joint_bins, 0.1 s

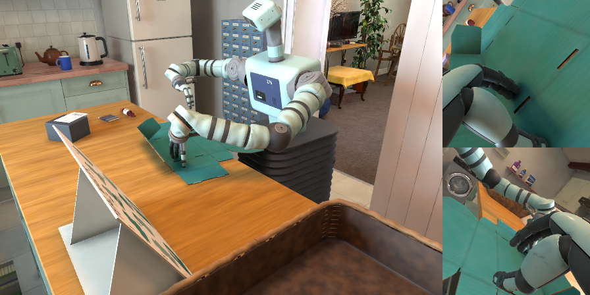R joints 27 84 -11 129 145 -49 -28, 391 -168 100, 1 51 -86, 29 82 49, 39, tips 13 15 104, 18 65 105, 3 68 105. L joints 74 39 -37 70 128 -104 -26, 588 114 14, 0 -1 -100, 10 99 -1, 66, tips 13 0 104, 18 -78 106, 3 -78 105. Torso joints 176. Base. Camera 1008 1057 522, -48 -77 -41, -84 54 -1

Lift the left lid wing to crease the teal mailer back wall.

116 115 142 131 134 111 124 157 128 128 128 128 128 128 128 128 128 128 128 128 127 128 128 128 208 128 128 128 128 127 128 128 128 128 128 128 128 128
